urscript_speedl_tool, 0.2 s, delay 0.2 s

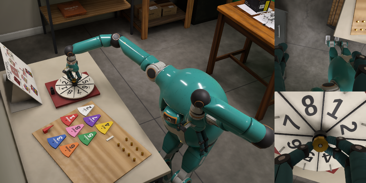R -382 1342 1609, 1 100 3, -85 -1 53, 20, tips 0 -20 145, 12 20 146, -12 14 146. L 255 1015 844, 0 100 0, -62 0 79, 126, tips 0 75 145, 12 -74 147, -12 -74 147. Base. Camera 1426, 2 67 75, 100 -3 0

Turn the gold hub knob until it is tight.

speedl(in_tool([0.000, 0.000, 0.000, 0.00, 0.00, 0.67]), a=5) # right
rq_move(245) # right
set_thumb([0.000, 0.000, 0.000]) # right
set_index([0.000, 0.000, 0.000]) # right
set_middle([0.000, 0.000, 0.000]) # right
speedl(in_tool([0.000, 0.000, 0.000, 0.00, 0.00, 0.00]), a=5) # left
rq_move(0) # left
set_thumb([0.000, 0.000, 0.000]) # left
set_index([0.000, 0.000, 0.000]) # left
set_middle([0.000, 0.000, 0.000]) # left
set_base([0.000, 0.000, 0.00])
